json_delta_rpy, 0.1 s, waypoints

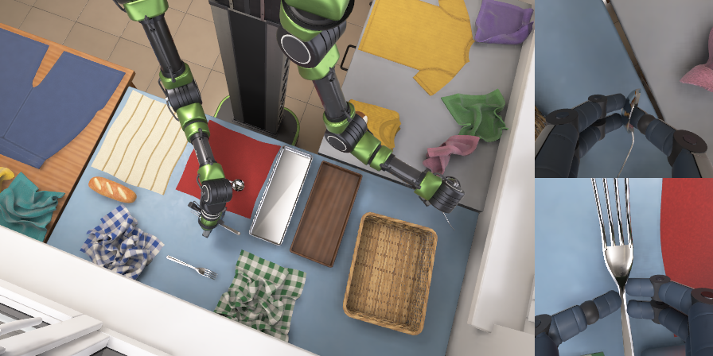R 520 94 35, 1 0 -100, -99 10 -1, 3, tips 0 -11 128, 12 9 130, -12 9 130. L 168 767 69, 0 0 -100, -85 53 0, 0, tips 0 8 144, 12 -7 145, -12 -7 146. Base. Camera 583 305 1268, -22 -8 -97, -36 93 1

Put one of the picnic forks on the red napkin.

{"right": {"position": {"x": -0.2, "y": 0.6, "z": -0.5}, "rotation": {"roll": 0.1, "pitch": -0.1, "yaw": 0.0}, "grip": 0.00, "thumb": {"thumb_x": 0.0, "thumb_y": 4.7, "thumb_z": -2.6}, "index": {"index_x": 0.0, "index_y": -3.5, "index_z": -1.7}, "middle": {"middle_x": 0.0, "middle_y": -4.8, "middle_z": -2.7}}, "left": {"position": {"x": 3.9, "y": -6.6, "z": 6.0}, "grip": 0.01, "thumb": {"thumb_x": 0.0, "thumb_y": -9.0, "thumb_z": -4.0}, "index": {"index_x": 0.0, "index_y": 7.0, "index_z": -2.8}, "middle": {"middle_x": 0.0, "middle_y": 7.1, "middle_z": -2.9}}, "base": {"forward": 0.0, "left": -0.3, "turn_left": 0.0}}
